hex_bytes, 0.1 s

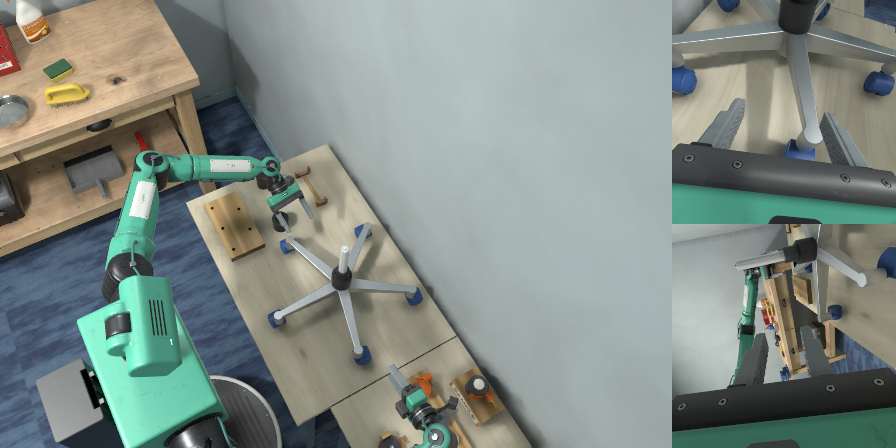R 208 1500 409, -48 26 84, 12 97 -23, 36. L -61 1652 955, 51 56 -65, -79 0 -62, 81. Base. Camera 1781, 3 87 50, 100 -4 0

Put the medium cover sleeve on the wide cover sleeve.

800800800800800800ACF70D8167408298027E2428800800800
